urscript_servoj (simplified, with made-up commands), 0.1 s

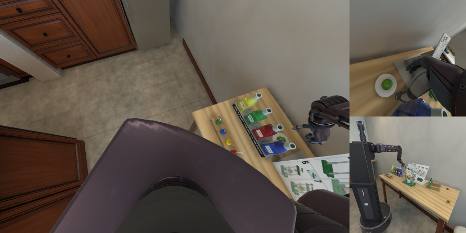R joints 97 53 -141 80 -105 73 -37, 445 -460 150, 0 0 -100, -31 -95 0, 60, tips 13 3 104, 20 76 105, 5 76 105, -8 33 55, -18 33 50. Torso joints 811. Base. Camera 97 20 683, 28 15 -95, 45 -89 0
servoj([1.6916, 0.9330, -2.4611, 1.4033, -1.8341, 1.2768, -0.6507])
rq_move(66)
set_thumb([0.013, 0.003, 0.104])
set_index([0.020, 0.076, 0.105])
set_middle([0.005, 0.076, 0.105])
set_ring([-0.008, 0.033, 0.055])
set_little([-0.018, 0.033, 0.050])
set_torso([0.811])
set_base([0.000, 0.000, 0.0000])

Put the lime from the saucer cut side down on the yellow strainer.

servoj([1.4797, 0.8734, -2.3560, 1.1625, -1.7639, 1.2312, -0.6564])
set_index([0.019, 0.076, 0.105])
set_little([-0.017, 0.032, 0.050])
set_torso([0.810])
